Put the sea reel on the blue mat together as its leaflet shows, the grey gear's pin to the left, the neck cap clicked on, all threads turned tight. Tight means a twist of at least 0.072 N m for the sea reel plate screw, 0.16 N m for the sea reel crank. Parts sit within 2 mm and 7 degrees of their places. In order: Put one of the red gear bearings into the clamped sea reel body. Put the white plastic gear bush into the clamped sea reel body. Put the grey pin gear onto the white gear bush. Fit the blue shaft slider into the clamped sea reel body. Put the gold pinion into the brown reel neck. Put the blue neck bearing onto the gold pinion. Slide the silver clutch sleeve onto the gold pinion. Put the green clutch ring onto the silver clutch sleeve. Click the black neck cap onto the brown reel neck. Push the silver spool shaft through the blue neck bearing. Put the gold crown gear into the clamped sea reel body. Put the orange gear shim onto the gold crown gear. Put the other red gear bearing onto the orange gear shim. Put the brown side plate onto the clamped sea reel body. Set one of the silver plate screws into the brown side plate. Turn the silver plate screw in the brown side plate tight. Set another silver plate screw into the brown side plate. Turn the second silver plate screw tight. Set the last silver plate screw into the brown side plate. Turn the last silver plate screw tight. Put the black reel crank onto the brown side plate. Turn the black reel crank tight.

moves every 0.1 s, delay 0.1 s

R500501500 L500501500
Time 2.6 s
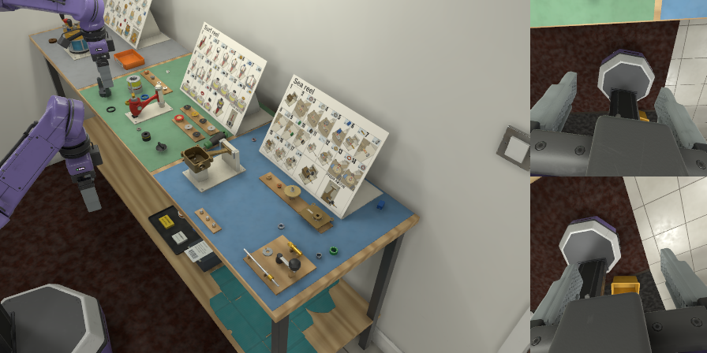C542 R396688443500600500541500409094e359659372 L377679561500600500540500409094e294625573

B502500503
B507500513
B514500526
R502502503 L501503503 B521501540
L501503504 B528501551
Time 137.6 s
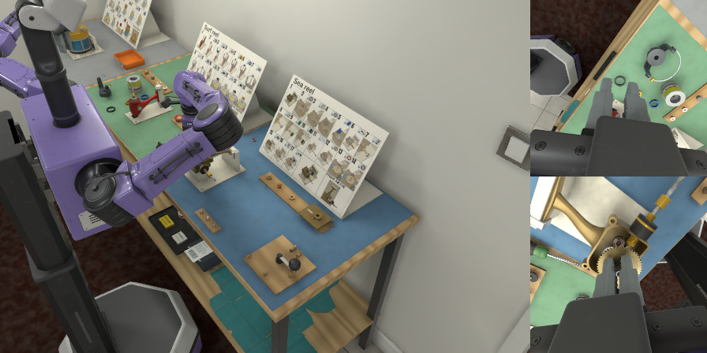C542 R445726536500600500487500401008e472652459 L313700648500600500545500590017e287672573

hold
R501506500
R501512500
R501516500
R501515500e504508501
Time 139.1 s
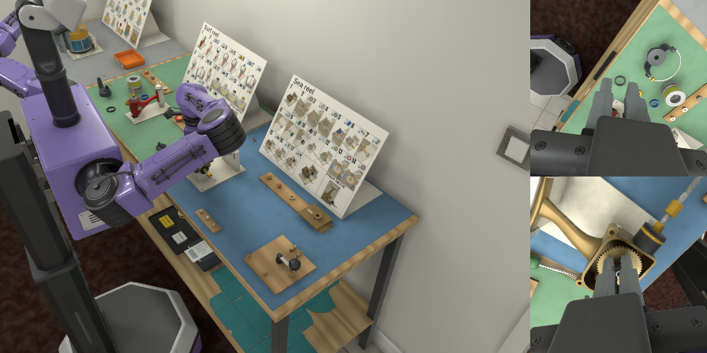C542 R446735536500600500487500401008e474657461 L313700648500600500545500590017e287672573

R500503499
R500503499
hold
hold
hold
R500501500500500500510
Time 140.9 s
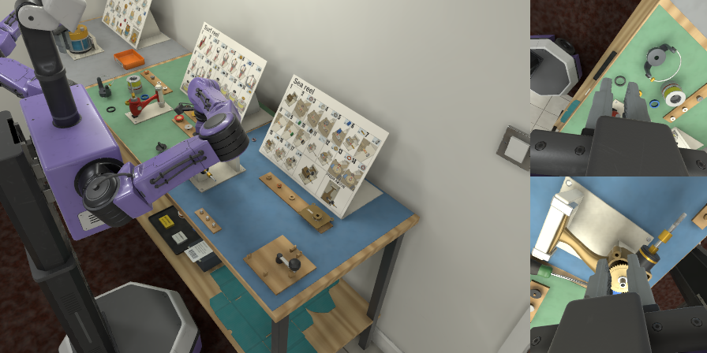C542 R458730534500600500487500401026e476656455 L313700648500600500545500590017e287672573

R565520488500500500503e512519481
R565521488e510520484
R564522488e508519487
R564522488e507520491
R563523488e506521495
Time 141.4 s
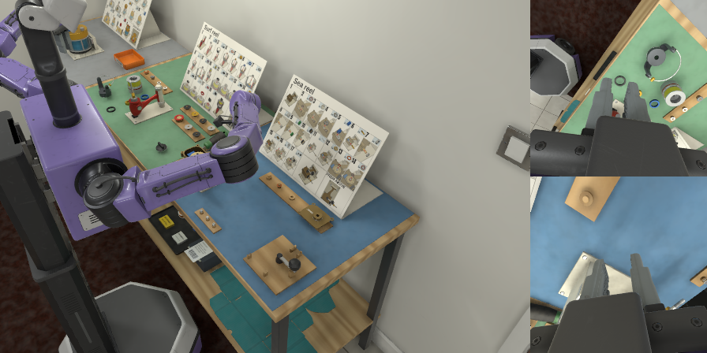C542 R487739529500600500487500401029e481666447 L313700648500600500545500590017e287672573

R560528488e505523498
R554532490e503523502
R539533493e502522505
R523530496
R509520499
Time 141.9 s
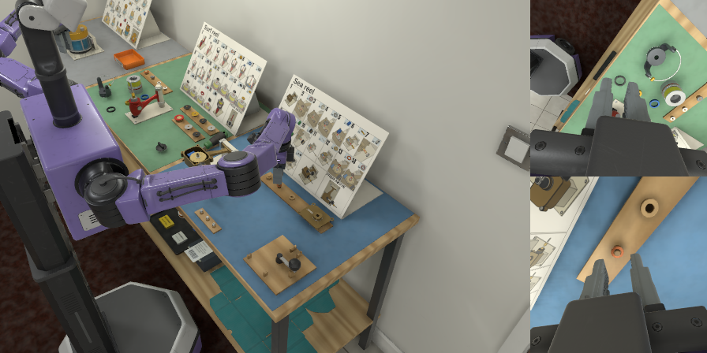C542 R510751524499600500487500401029e483676447 L314700648500600500545500590017e287672573

hold
R500503501
hold
hold
R500503500
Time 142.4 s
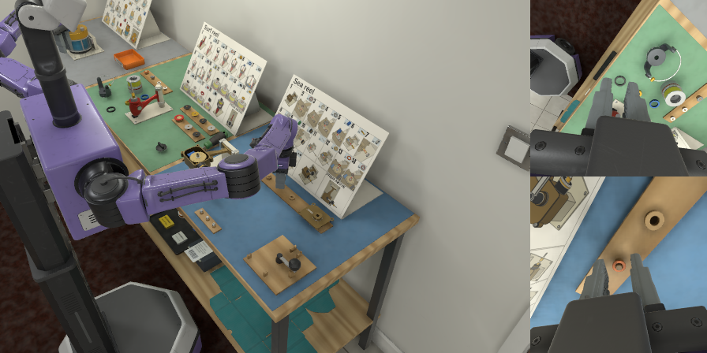C542 R512755524500600500487500401029e484679448 L313700648500600500545500590017e287672573

R500505500
R500507500
R500507500
R500506500
R500504500
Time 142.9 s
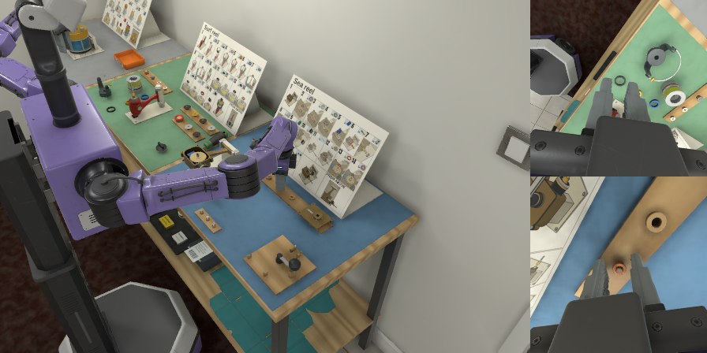C542 R512757524500600500487500401029e484680448 L313700648500600500545500590017e287672573

hold
hold
R500501500500500500471
hold
hold
hold
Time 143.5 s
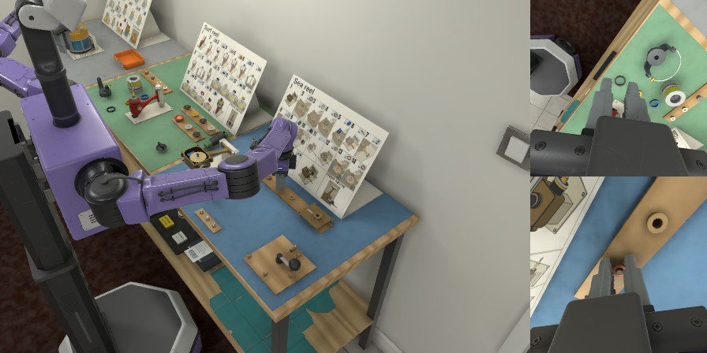C542 R512758524500600500487500401016e484680448 L313700648500600500545500590017e287672573

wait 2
R497490501
R491479502
R474468505e499478492
R456466507e498475492
R441468510e497475496
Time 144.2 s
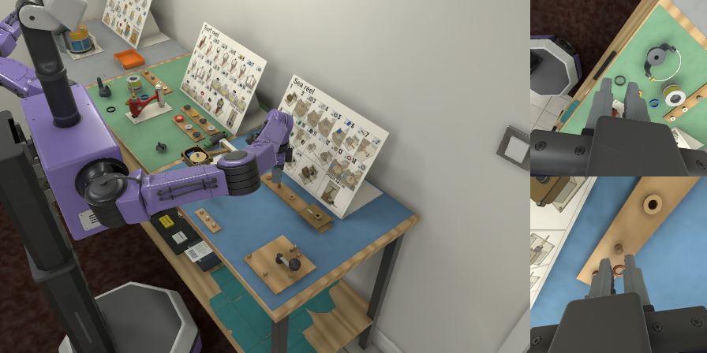C542 R504748526500600501487501401016e483674446 L313700648500600500545500590017e287672573

R434473512e495474502
R431477513e493475508
R430479513e491475513
R430479513e489475516
R429479513e487475519
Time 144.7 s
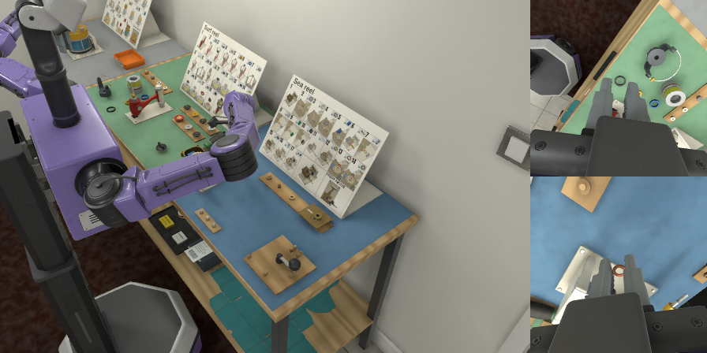C542 R474737531501600500487500401016e480663449 L313700648500600500545500590017e287672573

R430480513e485477522
R434483512e484479524
R447492510e486485521
R463501507e491493516
R481506503
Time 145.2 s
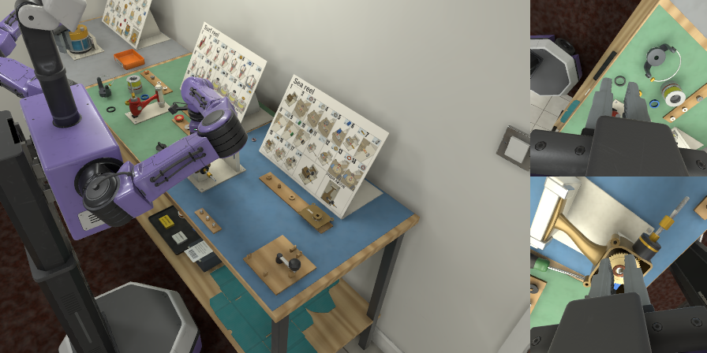C542 R449730536501600500487500401016e475656458 L313700648500600500545500590017e287672573

hold
hold
hold
hold
R500504500501500500500
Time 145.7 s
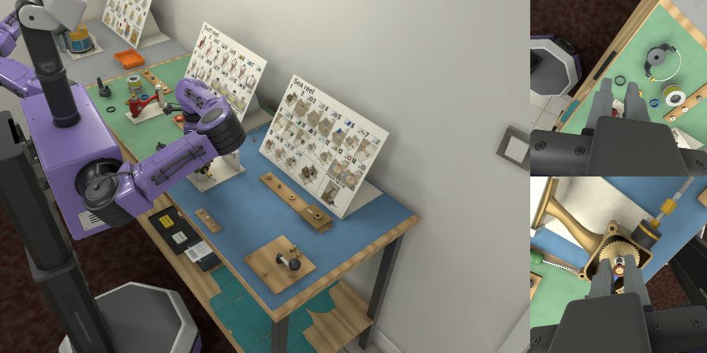C542 R446731536500600500487500401016e474656460 L313700648500600500545500590017e287672573

R500507500501500499500
R500508500
R500507500
R500505500
R500505500
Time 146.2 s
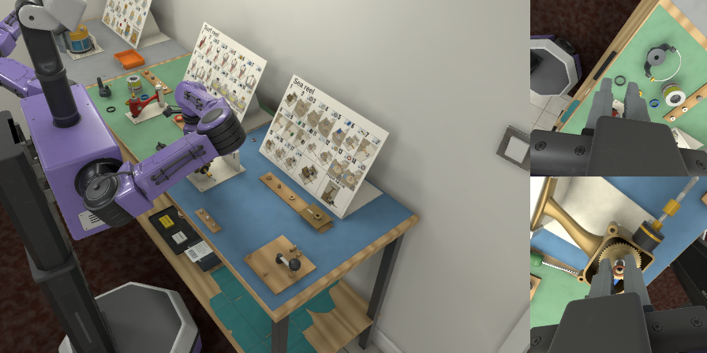C542 R445734536501600501487501401016e474656460 L313700648500600500545500590017e287672573

R500505500
R500506499
R500506499
R500506500
R500505500
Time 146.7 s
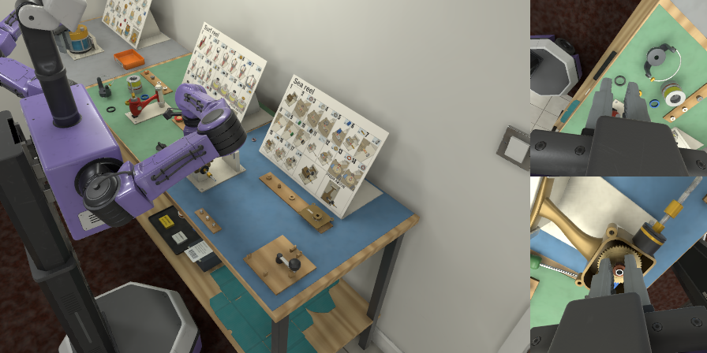C542 R445736536501600501487501401016e474657461 L313700648500600500545500590017e287672573

R500505500
hold
hold
hold
R500501500500500500510
R500501500500500500508
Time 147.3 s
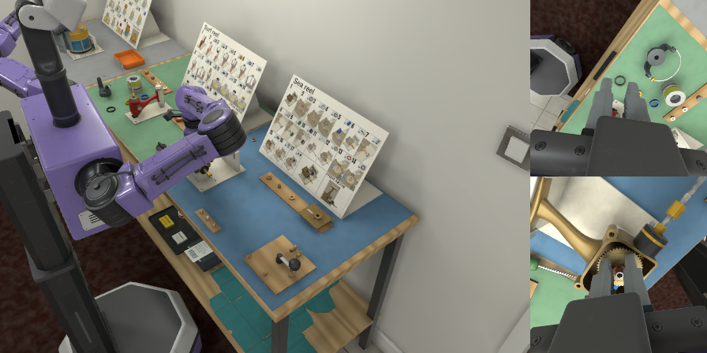C542 R445737536501600501487501401016e474658461 L313700648500600500545500590017e287672573

hold
hold
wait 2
R501490499 L505491498500501500500
R506480497500499500503e500491491 L514481495500502500500
R521476489500497500500e506493478 L533478489500507500500
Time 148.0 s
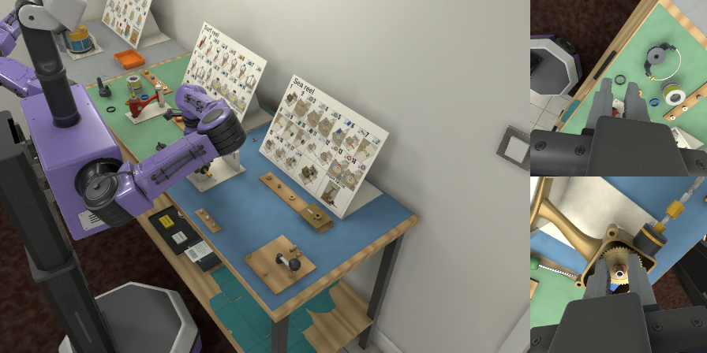C542 R446735536501600501487501401024e474657461 L314698648500600500545500589017e287671573

R538483480500494500500e512500467 L552484482500513500500e508478503
R554494471500489500503e517508458 L566493477500521500500e509484507
R562504467500486500506e517516455 L571500475500527500503e510493513
R565510466499484500500e516520455 L572505476499532500500e513503521
R565513466499484500504e512522458 L571508477499535500500e517508528
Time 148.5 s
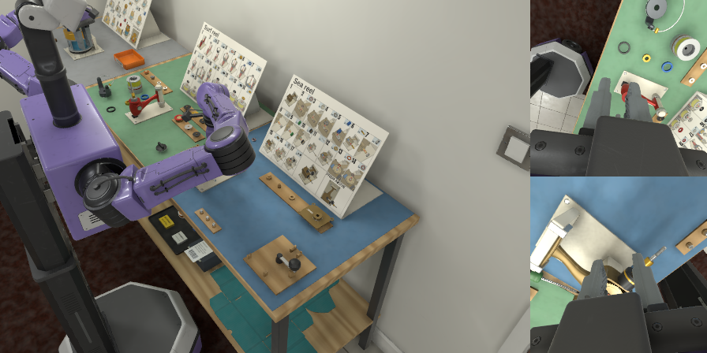C542 R465730526501600502501502400033e479658446 L339693639500600500568500574020e290664575

R565513466499483500500e509521461 L570509477499536500500e521510532
R565514466499483500503e506520464 L571510476500536499503
R565514466500483499500e504520469 L571510475500535499500
R565514466500483499500e502518472 L571511475500535499500
R565513466500483499500e501518478 L570512476499535499500e548532545
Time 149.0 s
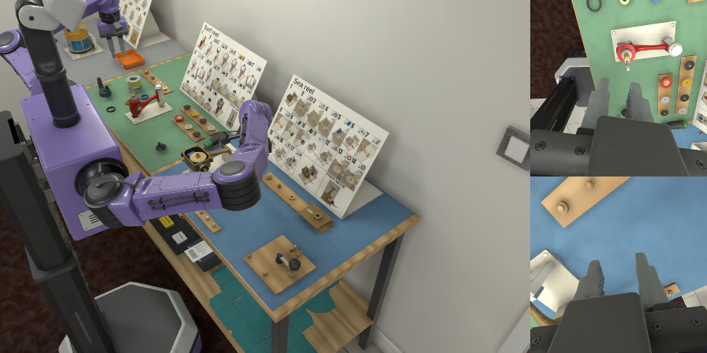C542 R494735511500600501527501404040e483669429 L371696629499600500596501527023e300669590

R565513466499483500500e501517485 L570514477499535499503
R565514466499484500500e500516490 L571514477500535499500e562532537
R564515466499484499503e500515495 L571515477501535500500e563519529
R563520466500485499500e501516499 L571514476501535500500e562508522
R558524469500486499500e501518504 L570514476501535500504e561499515
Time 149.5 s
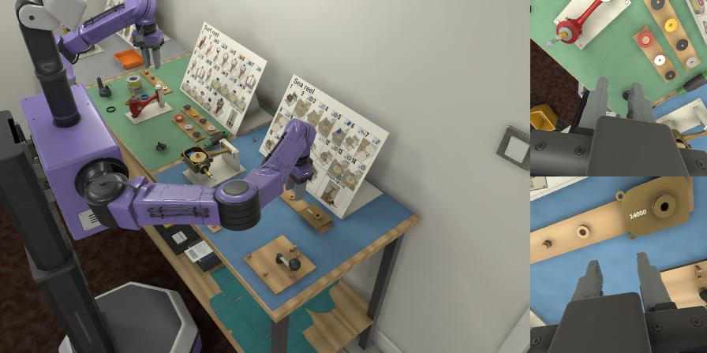C542 R524741495499600500551500414043e484677422 L403702618499600499596500473026e324682607

R543529477500490499500 L569516476500535499500e560496510
R527530487 L569517477500535499500e561500506
R512522495500498499500 L569518478500535499500e563503500
L569519478500535499500e563504495
Re500499500 L568521477500535499500e564509490
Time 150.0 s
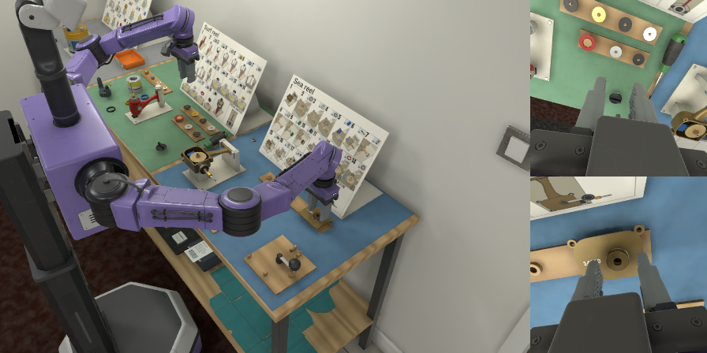C542 R539752487499600500561500421043e485684424 L434709607499600500568501426030e353683612

L568522477500535499500e562509485
L567526478500535499500
L566529479500535498500
L564535480500535498500
L560541481500535498500
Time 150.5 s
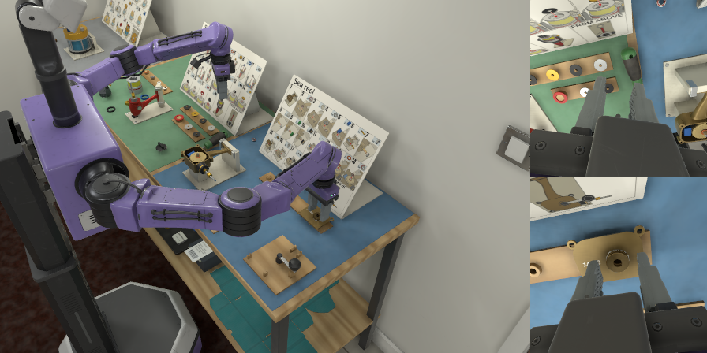C542 R539752487500600500561500421043e485684424 L464719597499600500519500402030e382688604

L554549483501535499500e548529459
L548556485501533499500e540528458
L538564488500527499500e530526462
L528567492500521498500e520521471
L516561497501513498500e509519481
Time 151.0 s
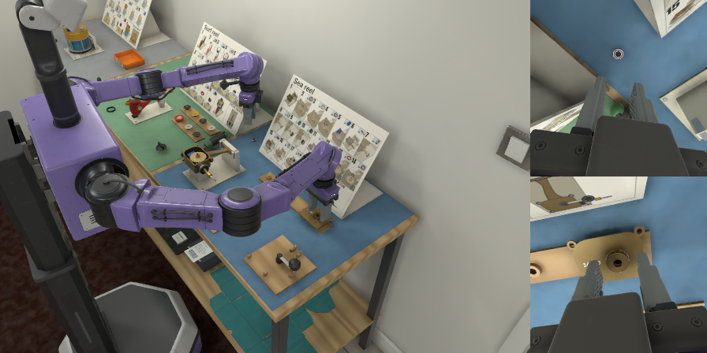C542 R539752487500600500561500421043e485684424 L487742589498600499470499405030e403699586

L508549501e504516488
L502531503e500510496
hold
L500505503500500499500
hold
